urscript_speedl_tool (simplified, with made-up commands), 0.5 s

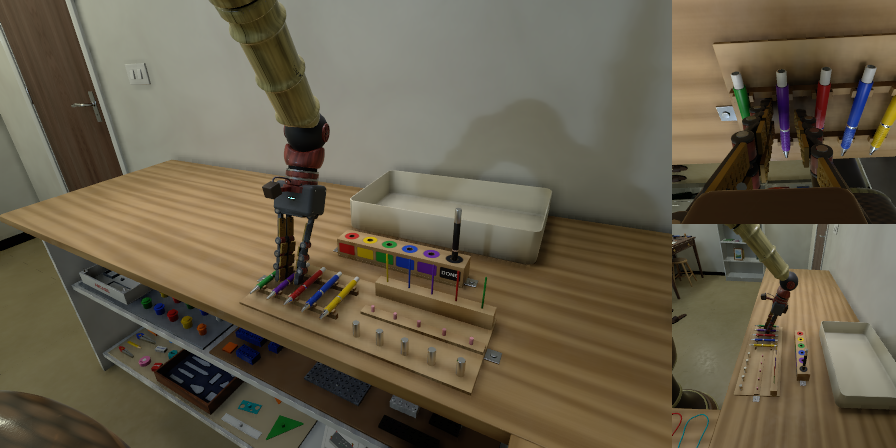R -116 407 630, -18 94 -29, 85 0 -53, 24. Base. Camera 436, -3 44 90, 100 7 0

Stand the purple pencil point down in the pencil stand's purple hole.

speedl(in_tool([0.000, 0.000, 0.000, 0.00, 0.00, 0.00]), a=5)
rq_move(255)
set_base([0.000, 0.000, 0.000])
